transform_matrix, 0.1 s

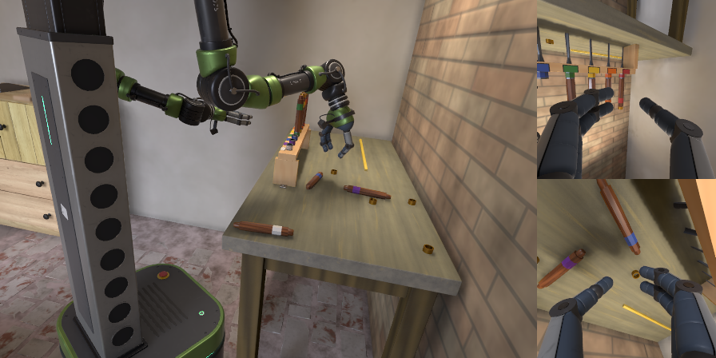R 521 -346 873, 22 14 -97, 9 98 16, 36, tips 0 -27 146, 12 26 147, -12 26 146. L 482 42 900, 90 -38 -19, 40 92 4, 35, tips 0 27 146, 12 -26 146, -12 -25 147. Base. Camera -362 -863 1181, 68 61 -39, 69 -72 8
right matrix: -0.972 0.088 0.218 0.521 0.120 0.983 0.138 -0.346 -0.202 0.160 -0.966 0.873; gripper: 0.036; thumb: 0.000 -0.027 0.146; index: 0.012 0.026 0.147; middle: -0.012 0.026 0.146
left matrix: -0.156 0.396 0.905 0.482 0.111 0.917 -0.382 0.042 -0.981 0.041 -0.187 0.900; gripper: 0.035; thumb: 0.000 0.027 0.146; index: 0.012 -0.026 0.146; middle: -0.012 -0.025 0.147
base: 0.000 0.000 0.000

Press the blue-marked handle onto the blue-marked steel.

right matrix: -0.990 -0.083 0.113 0.507 -0.074 0.994 0.085 -0.332 -0.119 0.075 -0.990 0.852; thumb: 0.000 -0.027 0.145; index: 0.012 0.026 0.146; middle: -0.012 0.027 0.147
left matrix: -0.156 0.396 0.905 0.482 0.111 0.917 -0.382 0.043 -0.982 0.041 -0.187 0.900; index: 0.012 -0.025 0.147; middle: -0.012 -0.025 0.146
